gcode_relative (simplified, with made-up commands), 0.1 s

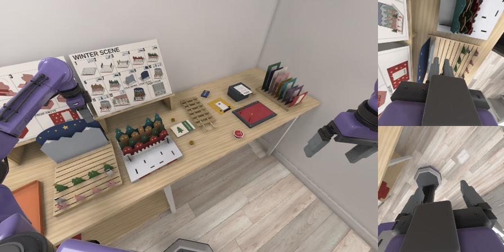R 400 -320 360, 0 0 -100, 0 -100 0, 94. L 516 507 249, -1 -1 -100, -77 -64 1, 13. Base. Camera 128 13 703, 67 11 -74, 16 -99 0

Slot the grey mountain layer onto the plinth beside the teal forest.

T2 G91 G1 X-10.4 Y22.8 Z-1.2 A-0.2 B0.2 C-0.1 S13.1
